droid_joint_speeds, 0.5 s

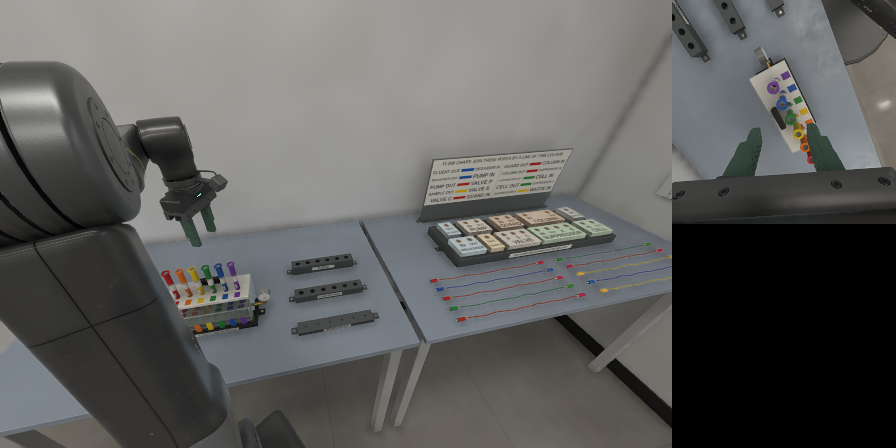R joints 11 17 78 0 85 -49, 471 -151 331, 0 -1 -100, -61 79 -1, 49. Torso joints 431. Base. Camera -104 -59 691, 62 -55 -56, -67 -74 0

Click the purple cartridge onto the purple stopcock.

[-0.03, 0.00, -0.05, 0.00, 0.05, 0.02, 0.36, 0.000, 0.000, 0.000, 0.000]
